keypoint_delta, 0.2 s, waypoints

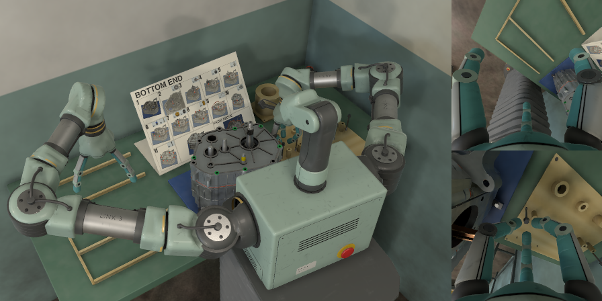R 204 1194 1270, 0 100 0, 83 0 56, 20, tips 0 -18 147, 16 9 147, -16 9 147. L -315 983 917, 0 100 0, -24 0 97, 142, tips 0 82 146, 71 -41 147, -71 -41 147. Base. Camera 1295, 0 70 71, 100 0 0

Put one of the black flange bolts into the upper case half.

R500502500496500498504500503t500500500i500501500m500500500 L500500500t500500500i500500500m500500500 B500500500
